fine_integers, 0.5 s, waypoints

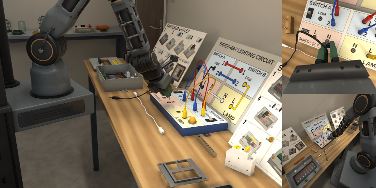R 453 -191 92, 64 11 -76, 16 -99 -1, 11. Base. Camera -266 -1045 492, 54 77 -35, 82 -57 1
45265,-19081,9169,-28735,-2230,-10676,1075,0,0,0

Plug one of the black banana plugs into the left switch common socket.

53956,-15567,9164,-28749,-2704,-10357,0,-11,0,2
